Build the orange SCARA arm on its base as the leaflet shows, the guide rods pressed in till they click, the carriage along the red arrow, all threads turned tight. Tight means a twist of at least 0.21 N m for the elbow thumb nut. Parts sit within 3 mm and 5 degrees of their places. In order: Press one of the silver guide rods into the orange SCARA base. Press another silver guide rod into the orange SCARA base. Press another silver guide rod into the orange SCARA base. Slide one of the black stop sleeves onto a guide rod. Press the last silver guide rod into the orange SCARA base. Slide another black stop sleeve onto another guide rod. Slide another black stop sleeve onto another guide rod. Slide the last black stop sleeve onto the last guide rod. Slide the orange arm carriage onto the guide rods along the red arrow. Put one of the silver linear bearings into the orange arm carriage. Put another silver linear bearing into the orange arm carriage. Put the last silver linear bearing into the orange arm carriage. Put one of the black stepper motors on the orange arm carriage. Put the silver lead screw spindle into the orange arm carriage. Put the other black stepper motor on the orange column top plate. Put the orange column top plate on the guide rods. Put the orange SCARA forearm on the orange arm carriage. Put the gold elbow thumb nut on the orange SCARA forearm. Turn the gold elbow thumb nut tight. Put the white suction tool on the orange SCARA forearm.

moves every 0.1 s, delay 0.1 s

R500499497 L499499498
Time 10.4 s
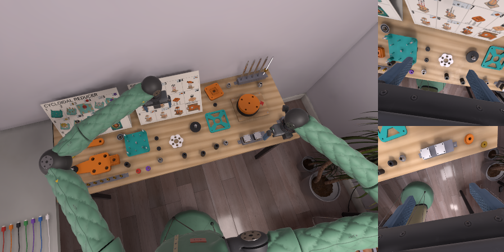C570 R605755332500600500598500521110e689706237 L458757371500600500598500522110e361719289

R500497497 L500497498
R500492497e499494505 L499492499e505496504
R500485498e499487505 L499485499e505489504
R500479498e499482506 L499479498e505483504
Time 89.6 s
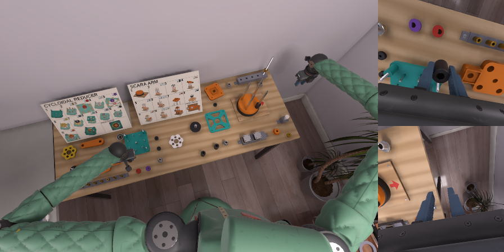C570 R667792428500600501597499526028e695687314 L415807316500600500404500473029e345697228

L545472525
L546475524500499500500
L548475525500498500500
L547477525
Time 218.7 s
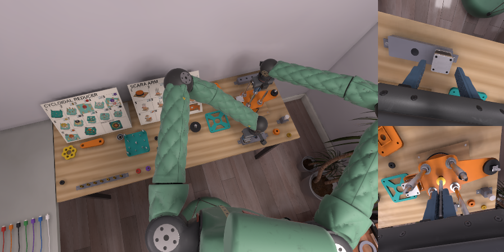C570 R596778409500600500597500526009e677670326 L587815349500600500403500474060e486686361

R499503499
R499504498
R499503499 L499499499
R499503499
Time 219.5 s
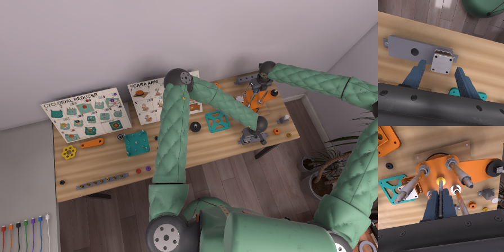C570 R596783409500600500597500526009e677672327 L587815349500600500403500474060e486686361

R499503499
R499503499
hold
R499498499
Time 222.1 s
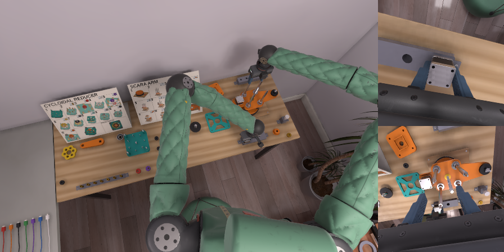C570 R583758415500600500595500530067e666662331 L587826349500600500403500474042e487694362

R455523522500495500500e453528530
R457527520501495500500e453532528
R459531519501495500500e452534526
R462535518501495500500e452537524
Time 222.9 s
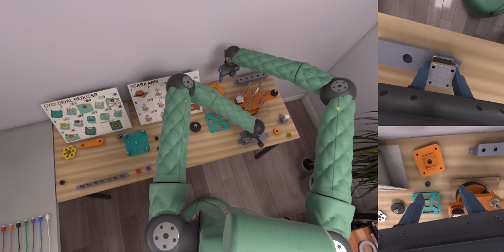C570 R550785432500600500590500543070e632685348 L587826349500600500403500474042e488694362

R477550510e458548509
R482550508501498500500e460545506
R487549506e463546504
R492547503
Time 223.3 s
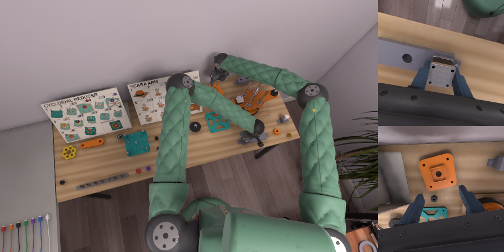C570 R541809437500600499589500546070e618700351 L587826349500600500403500474042e488694362

R496535501
R499524499
R500510499
hold
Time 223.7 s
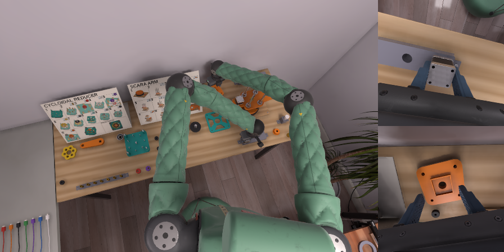C570 R540821438500600500589500546070e614709351 L587826349500600500403500474042e488694362

R500498499
hold
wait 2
R501498499 L500498499
hold
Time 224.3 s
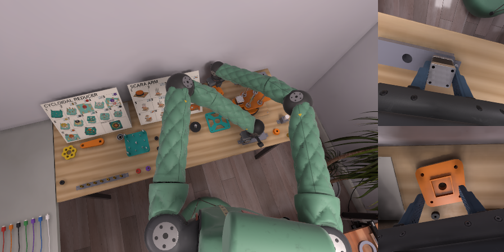C570 R540821438500600500589500546070e615709351 L587826349500600500403500474042e488694362

L501497499
hold
hold
hold
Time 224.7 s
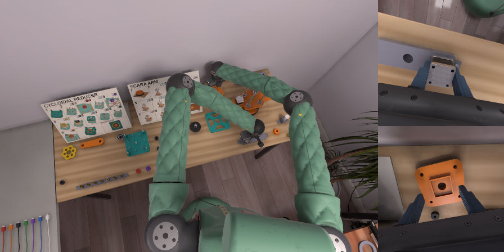C570 R540821438500600500589500546070e615709351 L587826349500600500403500474042e488694362

R501504499
R502511500
R502515500
R501514499e483522499
R500512498e483519499
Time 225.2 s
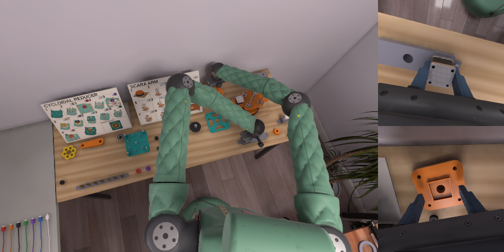C570 R541826438500600500589500546070e613713350 L587826349500600500403500474042e488694362

R499508499
R499503499
hold
hold
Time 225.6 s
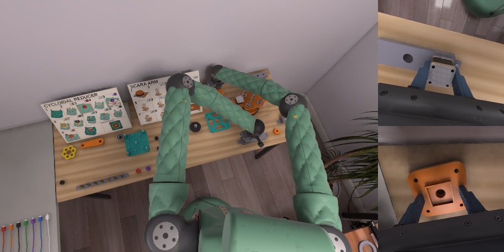C570 R541829438500600500589500546070e612715350 L587826349500600500403500474042e488694362

R500498498500499500460
R500499498500499500460
R500499499500500500460
R500498499500501500460
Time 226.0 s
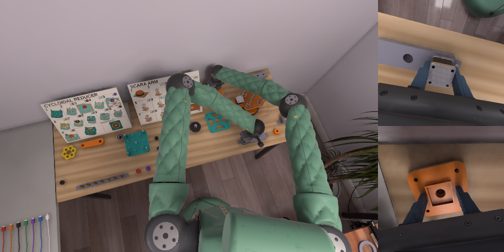C570 R541830438500600500589500546049e612715350 L587826349500600500403500474042e488694362

R500498499500500500490
R499498498500500500490
R499498498500500500490
hold
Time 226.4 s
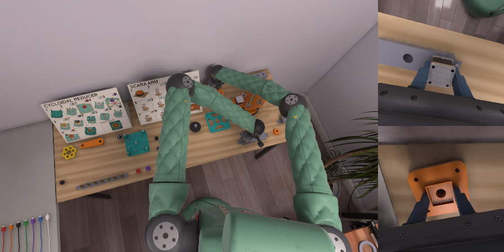C570 R541830438500600500589500546049e612715350 L587826349500600500403500474042e488694362

hold
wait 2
R500489499
R500477499
R501463499e499485502
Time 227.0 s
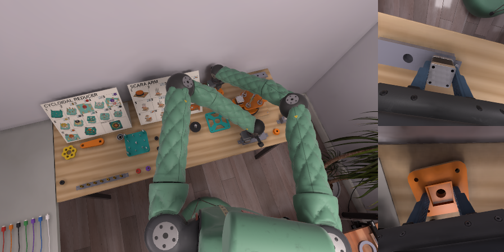C570 R540826438500600500589500546049e614712350 L587826349500600500403500474042e488694362

R501452498
R502445498
R503444497e506478501
R504444497e507476499
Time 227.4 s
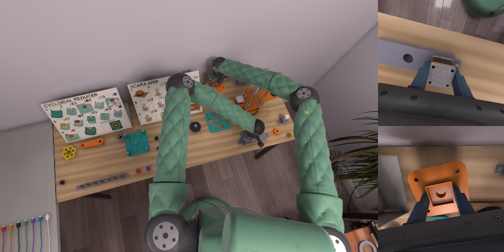C570 R541805438500600500589500546049e620698351 L587826349500600500403500474042e488694362

R506444496500501500500e507476499 Le499505500
R509445494e510476498
R512446492500501500500e513478497
R516445490500502500500e517477495
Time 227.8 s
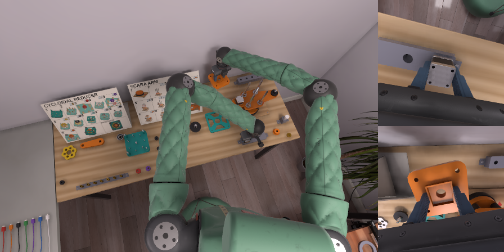C570 R545783436500600501589500545049e628683349 L587826349500600500403500474042e488694362

R521448488e520477493
R526453485499503500500e523478491
R531457482499504500500
R536463479500505500500
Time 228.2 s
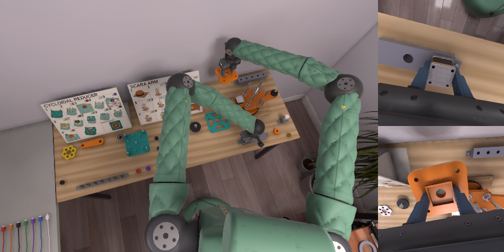C570 R556763430500600500591500541049e642669343 L587826349500600500403500474042e488694362

R539470478500505500500e534487485
R543476476499505500500e535488483 L499498499
R545482474499505499500
R546488474499506499500
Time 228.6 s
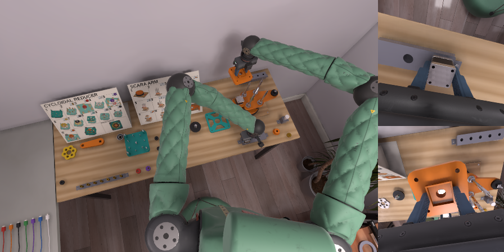C570 R574753421500600501594500534049e660661334 L587826349500600500403500474042e488694362

R546494474500506500500e537501480
R545501475500505500500e535503480
R539507477499504500500e528507484
R525510484
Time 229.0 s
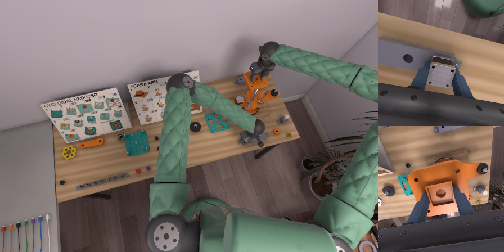C570 R593754411500600500596500527049e677659323 L587826349500600500403500474042e488694362

R512511492500501499500
R503507497
hold
R498498499500500500500
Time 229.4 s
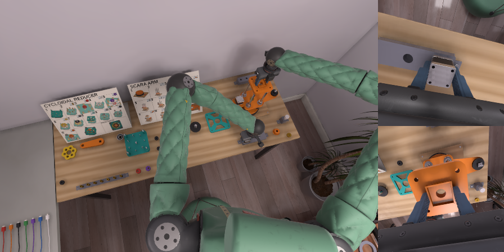C570 R596757409501600500596499526049e679661322 L587826349500600500403500474042e488694362

R499498498
hold
hold
hold
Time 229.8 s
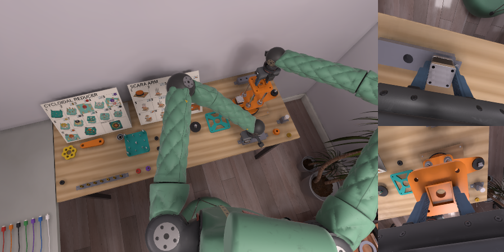C570 R596757409500600500596500526049e680661322 L587826349500600500403500474042e488694362

R498498499
hold
R498498498
hold
hold
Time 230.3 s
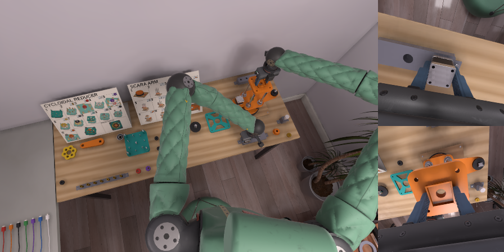C570 R596758409500600500596500526049e680661322 L587826349500600500403500474042e488694362

R499499499
R498501499
R498502499
R498503499
